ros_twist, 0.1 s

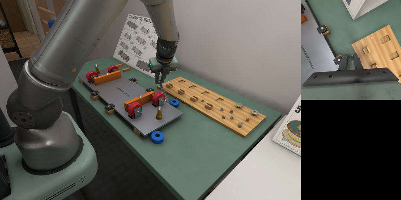R 532 94 40, 13 32 -94, 93 -37 0, 18. Base. Camera 27 -465 423, 53 65 -55, 78 -62 1

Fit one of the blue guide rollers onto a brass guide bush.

twist: {linear: {x: -0.043, y: 0.029, z: -0.024}, angular: {x: -0.12, y: 0.05, z: 0.28}}
gripper: {position: 0.011}
cmd_vel: {linear: {x: 0.000, y: 0.000}, angular: {z: 0.00}}
